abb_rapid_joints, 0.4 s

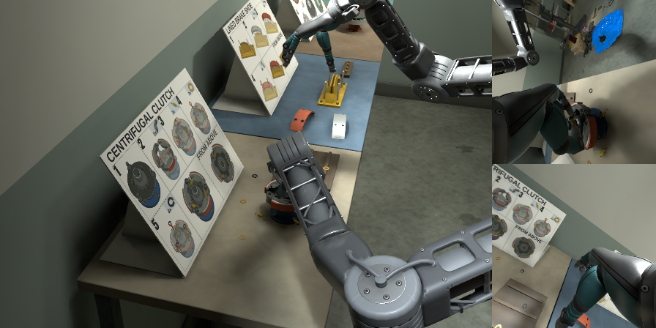R joints 52 37 -20 108 41 -107 28, 574 -276 260, 0 0 -100, 100 0 0, 96, tips 15 -12 123, 21 106 124, 4 106 125, -13 107 122. L joints 66 41 -73 102 97 -56 -87, 523 25 86, 49 -28 -83, 58 81 7, 14, tips 17 -25 107, 17 -65 109, 6 -44 67, -10 -41 59. Torso joints 289. Base. Camera 290 990 802, 28 -79 -55, -94 -34 1
T_ROB_R: MoveAbsJ [52.2,36.6,-19.7,108.4,41.3,-107.1,27.8], vmax, fine, tool0;
T_ROB_R: g_MoveTo 96.0;
T_ROB_R: Set_thumb [14.9,-12.0,123.1];
T_ROB_R: Set_index [21.1,105.6,124.2];
T_ROB_R: Set_middle [3.9,106.3,125.3];
T_ROB_R: Set_ring [-12.6,106.7,121.6];
T_ROB_L: MoveAbsJ [66.0,40.7,-72.6,102.1,96.9,-55.8,-87.1], vmax, fine, tool0;
T_ROB_L: g_MoveTo 14.0;
T_ROB_L: Set_thumb [17.0,-25.5,107.4];
T_ROB_L: Set_index [17.5,-65.4,108.6];
T_ROB_L: Set_middle [6.2,-43.6,67.1];
T_ROB_L: Set_ring [-10.0,-41.3,59.2];
Set_torso [288.7];
Set_base [0.0,0.0,0.0];

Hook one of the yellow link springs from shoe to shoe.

T_ROB_R: MoveAbsJ [52.2,36.5,-19.8,108.4,41.2,-107.1,27.8], vmax, fine, tool0;
T_ROB_L: MoveAbsJ [62.2,42.9,-72.2,107.0,88.8,-43.7,-79.2], vmax, fine, tool0;
T_ROB_L: g_MoveTo 0.0;
T_ROB_L: Set_thumb [16.8,-28.0,105.9];
T_ROB_L: Set_index [18.3,-60.3,106.6];
T_ROB_L: Set_middle [6.2,-43.6,67.9];
T_ROB_L: Set_ring [-10.0,-40.8,60.0];
